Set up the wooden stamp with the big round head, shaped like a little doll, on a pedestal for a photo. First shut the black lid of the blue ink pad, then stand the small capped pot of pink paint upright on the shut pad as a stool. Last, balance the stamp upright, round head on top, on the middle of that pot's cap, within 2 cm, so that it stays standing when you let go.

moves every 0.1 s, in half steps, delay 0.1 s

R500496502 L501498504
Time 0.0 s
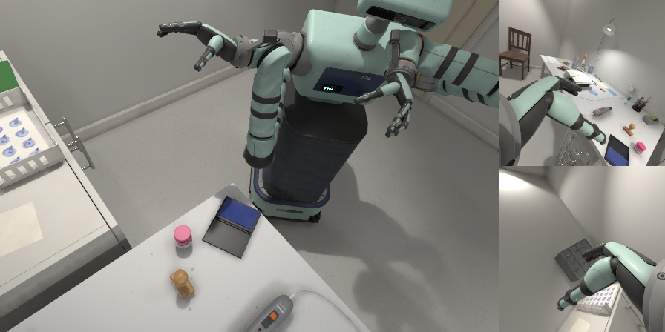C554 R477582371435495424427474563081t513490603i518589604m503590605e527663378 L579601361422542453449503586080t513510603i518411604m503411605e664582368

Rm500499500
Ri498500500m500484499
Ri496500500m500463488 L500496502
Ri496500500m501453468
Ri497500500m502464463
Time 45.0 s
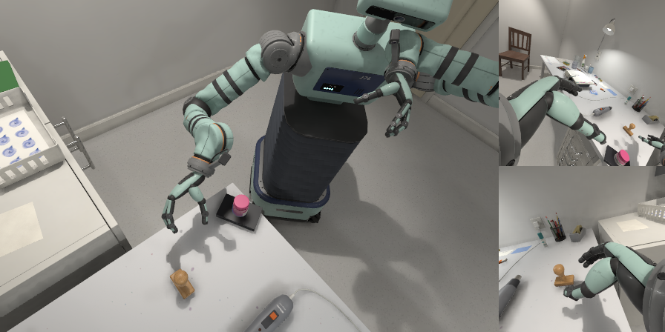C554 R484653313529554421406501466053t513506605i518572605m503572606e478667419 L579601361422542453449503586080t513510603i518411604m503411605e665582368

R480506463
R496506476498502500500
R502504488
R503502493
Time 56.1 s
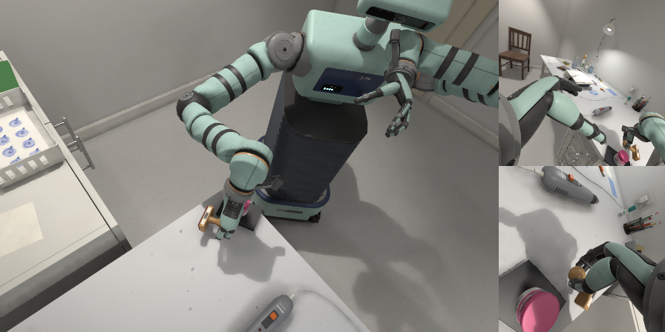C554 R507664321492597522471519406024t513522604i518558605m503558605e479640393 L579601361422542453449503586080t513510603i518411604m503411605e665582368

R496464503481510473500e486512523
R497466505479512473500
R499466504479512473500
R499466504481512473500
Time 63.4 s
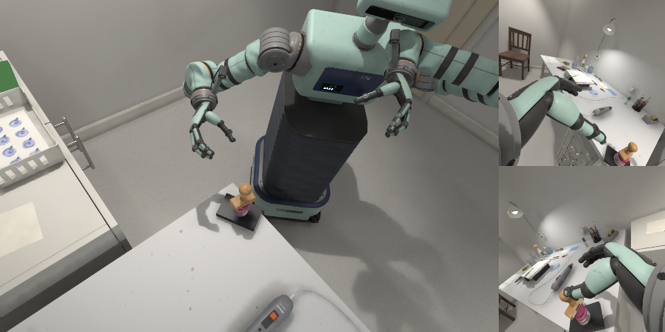C554 R499629353570526434432499427053t513506604i518572605m503573605e476671450 L579601361422542453449503586080t513510603i518411604m503411605e665582368

hold
hold
hold
hold
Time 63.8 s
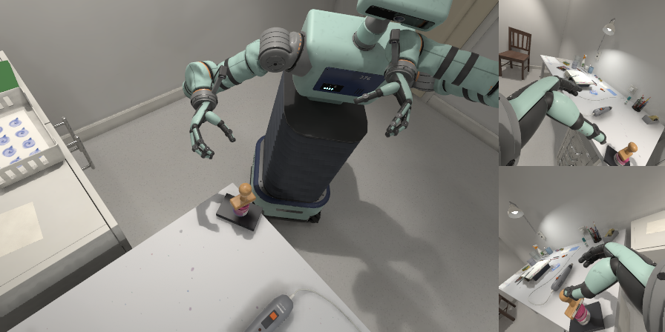C554 R499629353570526434432499427053t513506604i518572605m503573605e476671450 L579601361422542453449503586080t513510603i518411604m503411605e665582368

done
